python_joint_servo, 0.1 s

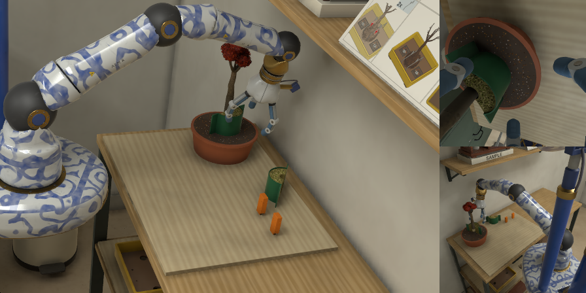R joints -34 54 -12 54 28 79 114, 545 356 154, -20 24 -95, -10 -97 -22, 97, tips 0 -55 147, 49 28 147, -50 30 147. Torso joints 585. Base. Camera 440 -1360 1071, 2 86 -51, 99 6 14
arm.servo_j([-0.601, 0.943, -0.211, 0.942, 0.487, 1.370, 1.991])
arm.gripper.move(0.097)
arm.move_thumb(0.000, -0.055, 0.147)
arm.move_index(0.049, 0.028, 0.147)
arm.move_middle(-0.050, 0.030, 0.147)
torso.move(0.585)
base.move(0.000, 0.000, 0.000)

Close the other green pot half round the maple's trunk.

arm.servo_j([-0.609, 0.856, -0.206, 1.085, 0.414, 1.229, 1.748])
arm.gripper.move(0.096)
arm.move_thumb(0.000, -0.056, 0.146)
arm.move_middle(-0.048, 0.029, 0.147)
